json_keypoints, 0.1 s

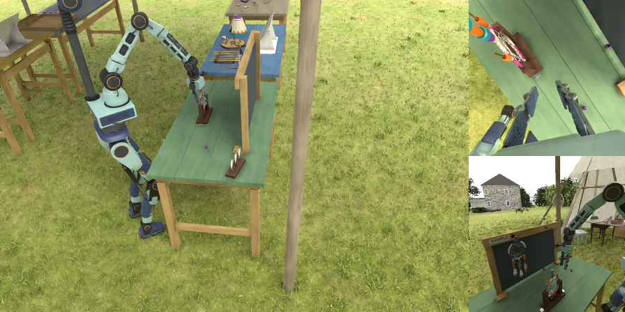R 503 -131 211, 15 9 -98, 49 -87 0, 46. Base. Camera -334 -1994 1360, 39 68 -62, 85 -53 -5
{"arm": {"points": [484.9, -141.2, 329.0, 486.8, -102.1, 210.8, 519.4, -159.7, 210.8]}, "base": [0.0, 0.0, 0.000]}

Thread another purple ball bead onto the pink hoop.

{"arm": {"points": [464.8, -183.1, 299.0, 466.8, -144.6, 180.7, 499.3, -202.2, 181.0]}, "base": [-0.1, 0.0, 0.000]}
